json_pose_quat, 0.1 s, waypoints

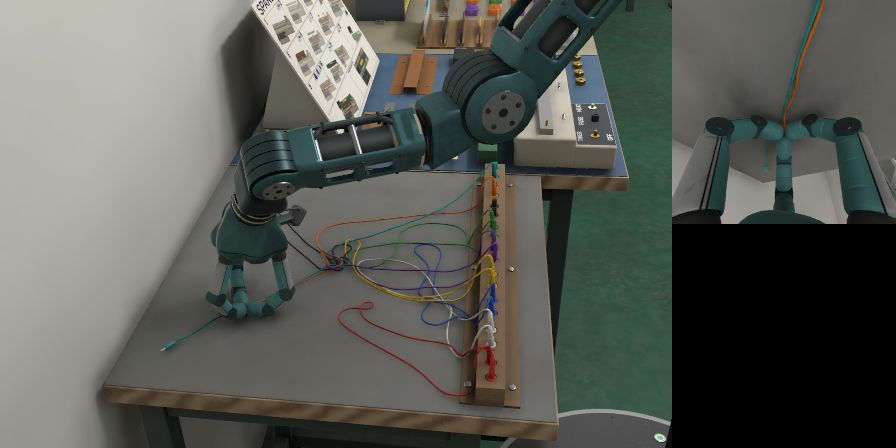R 584 169 0, 12 21 -97, -51 85 12, 3, tips 0 -10 136, 9 5 136, -8 4 136. Base. Camera 292 978 677, 16 -83 -54, -99 -16 -6
{"arm": {"position": [0.584, 0.169, 0.000], "rotation": [0.089, -0.259, 0.958, 0.087], "gripper": 0.003, "thumb": [0.000, -0.010, 0.136], "index": [0.009, 0.005, 0.136], "middle": [-0.008, 0.004, 0.136]}, "base": [0.000, 0.000, 0.000]}

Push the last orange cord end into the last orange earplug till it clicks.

{"arm": {"position": [0.584, 0.169, 0.004], "rotation": [0.086, -0.255, 0.959, 0.083], "gripper": 0.000, "thumb": [0.000, -0.005, 0.133], "index": [0.002, 0.002, 0.132], "middle": [-0.002, 0.002, 0.131]}}
